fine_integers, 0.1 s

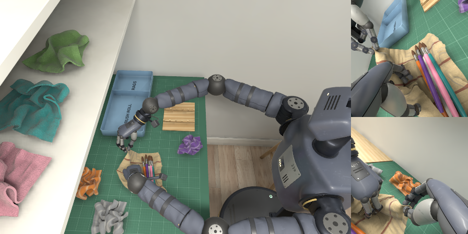R 752 -129 893, 11 36 -93, 87 42 26, 0, tips 16 42 123, 23 55 125, 6 55 124, -10 42 58, -22 41 52. L 704 -18 804, 12 4 -99, -31 95 0, 55, tips 15 -12 124, 24 -82 125, 7 -82 125, -9 -40 66, -21 -39 60. Base. Camera 513 447 1840, 3 -63 -78, -100 -4 0
75226,-12914,89277,-15411,-25692,-5572,0,1576,4192,12273,2328,5507,12498,635,5460,12427,-1004,4198,5770,-2159,4127,5241,70366,-1839,80419,-4681,29845,273,5547,1475,-1167,12403,2374,-8212,12541,651,-8216,12508,-948,-3993,6575,-2131,-3950,5971,0,0,0

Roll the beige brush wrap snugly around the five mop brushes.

75223,-12909,89280,-15411,-25693,-5571,22,1535,4341,12249,2307,5392,12462,626,5384,12399,-1051,4154,5821,-2123,4071,5240,70384,-1744,80047,-4679,29844,273,5524,1489,-1240,12403,2369,-8187,12542,647,-8235,12510,-948,-3994,6582,-2111,-3964,5985,1,-1,-2
